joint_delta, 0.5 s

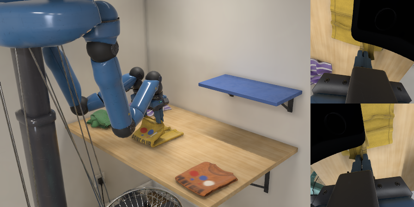R joints -22 10 110 -3 -113 -69, 473 -69 126, 13 0 -99, 99 0 13, 7. L joints -24 10 109 -3 -112 -68, 472 55 126, 14 0 -99, -99 0 -14, 2. Torso joints 670. Base. Camera -617 -1297 815, 62 71 -34, 75 -67 -4

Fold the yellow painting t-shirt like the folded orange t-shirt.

R534574350522532477501 L530577345521533480498 B500500500
